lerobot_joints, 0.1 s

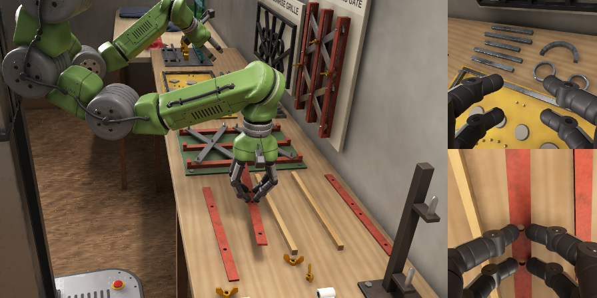R joints 21 -22 71 63 122 146 -68, 442 -336 911, 0 0 -100, -98 21 0, 5, tips 19 -10 145, 18 11 145, -18 11 146, -18 -12 146. L joints 10 -31 62 95 131 96 -122, 532 360 1041, 62 45 -64, 32 -89 -31, 36, tips 18 26 147, 18 -26 147, -18 -26 147, -18 26 146. Torso joints 736. Base. Camera 131 -1098 1447, 27 84 -46, 96 -28 5
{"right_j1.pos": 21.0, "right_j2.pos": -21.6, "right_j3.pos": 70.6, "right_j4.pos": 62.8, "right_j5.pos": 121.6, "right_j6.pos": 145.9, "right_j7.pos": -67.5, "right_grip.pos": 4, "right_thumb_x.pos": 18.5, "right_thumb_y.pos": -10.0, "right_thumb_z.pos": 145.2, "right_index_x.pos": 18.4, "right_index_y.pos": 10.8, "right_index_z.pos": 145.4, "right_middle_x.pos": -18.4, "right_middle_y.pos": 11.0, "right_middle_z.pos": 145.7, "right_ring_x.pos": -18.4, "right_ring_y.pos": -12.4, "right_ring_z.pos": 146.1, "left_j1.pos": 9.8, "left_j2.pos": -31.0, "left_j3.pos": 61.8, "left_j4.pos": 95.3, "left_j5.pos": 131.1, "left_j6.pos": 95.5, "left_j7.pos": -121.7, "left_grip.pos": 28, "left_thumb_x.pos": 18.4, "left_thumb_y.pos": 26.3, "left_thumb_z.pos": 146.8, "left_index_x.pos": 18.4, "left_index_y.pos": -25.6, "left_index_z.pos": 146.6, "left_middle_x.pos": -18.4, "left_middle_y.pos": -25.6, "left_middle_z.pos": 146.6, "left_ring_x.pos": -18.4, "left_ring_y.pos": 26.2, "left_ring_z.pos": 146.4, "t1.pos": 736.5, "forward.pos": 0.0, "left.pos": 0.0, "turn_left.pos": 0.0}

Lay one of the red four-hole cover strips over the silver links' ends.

{"right_j1.pos": 13.6, "right_j2.pos": -22.4, "right_j3.pos": 72.8, "right_j4.pos": 64.3, "right_j5.pos": 115.9, "right_j6.pos": 152.8, "right_j7.pos": -56.0, "right_grip.pos": 0, "right_thumb_x.pos": 18.5, "right_thumb_y.pos": -1.6, "right_thumb_z.pos": 141.7, "right_index_x.pos": 18.4, "right_index_y.pos": -4.2, "right_index_z.pos": 137.9, "right_middle_x.pos": -18.4, "right_middle_y.pos": -4.5, "right_middle_z.pos": 138.1, "right_ring_x.pos": -18.4, "right_ring_y.pos": 5.1, "right_ring_z.pos": 137.6, "left_j1.pos": 9.8, "left_j2.pos": -30.9, "left_j3.pos": 61.7, "left_j4.pos": 95.2, "left_j5.pos": 131.2, "left_j6.pos": 95.5, "left_j7.pos": -121.7, "left_grip.pos": 29, "left_thumb_x.pos": 18.4, "left_thumb_y.pos": 26.3, "left_thumb_z.pos": 146.9, "left_index_x.pos": 18.4, "left_index_y.pos": -25.8, "left_index_z.pos": 146.9, "left_middle_x.pos": -18.4, "left_middle_y.pos": -25.8, "left_middle_z.pos": 146.9, "left_ring_x.pos": -18.4, "left_ring_y.pos": 25.5, "left_ring_z.pos": 146.7, "t1.pos": 736.5, "forward.pos": 0.1, "left.pos": 0.1, "turn_left.pos": 0.0}
